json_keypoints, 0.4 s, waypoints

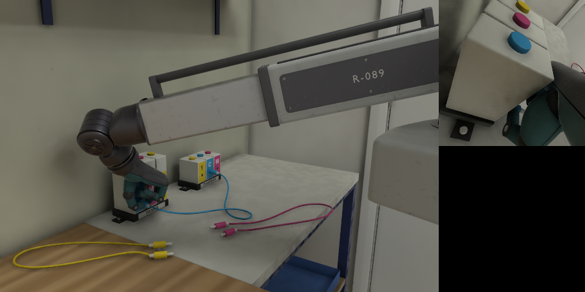R 568 345 30, 11 1 -99, 10 -99 0, 0, tips 14 38 104, 19 58 104, 7 33 70, -8 28 64, -17 31 57. Base. Camera -175 693 378, 78 -58 -24, -60 -80 0
{"arm": {"points": [554.6, 343.8, 149.0, 567.0, 354.9, 29.7, 569.1, 335.0, 29.7], "thumb": [14.3, 37.8, 103.5], "index": [19.2, 57.8, 103.6], "middle": [6.7, 32.6, 70.0], "ring": [-7.7, 28.3, 64.1], "little": [-17.1, 31.0, 56.5]}, "base": [0.0, 0.0, 0.000]}

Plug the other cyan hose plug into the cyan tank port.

{"arm": {"points": [553.0, 341.4, 148.8, 563.8, 354.2, 29.5, 568.8, 334.7, 29.6], "thumb": [21.7, 57.7, 88.5], "index": [23.3, 38.8, 89.6], "middle": [6.7, 32.6, 69.8], "ring": [-7.8, 28.3, 62.7], "little": [-16.6, 31.1, 57.1]}, "base": [-0.1, 0.0, 0.000]}
